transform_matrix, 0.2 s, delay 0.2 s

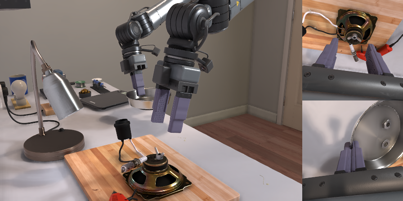R 410 -42 98, 0 33 -94, 0 94 33, 4. L 546 348 141, 25 0 -97, 0 100 0, 58. Camera 861 857 367, -46 -84 -29, -87 49 -3
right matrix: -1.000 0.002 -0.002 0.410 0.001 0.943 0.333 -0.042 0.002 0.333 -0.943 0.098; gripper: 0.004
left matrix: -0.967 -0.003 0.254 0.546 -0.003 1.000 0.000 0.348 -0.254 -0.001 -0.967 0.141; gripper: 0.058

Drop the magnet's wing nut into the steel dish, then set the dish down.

right matrix: -1.000 0.000 -0.001 0.411 0.000 0.940 0.342 -0.015 0.001 0.342 -0.940 0.102; gripper: 0.000
left matrix: -0.967 -0.014 0.255 0.549 -0.013 1.000 0.005 0.354 -0.255 0.002 -0.967 0.124
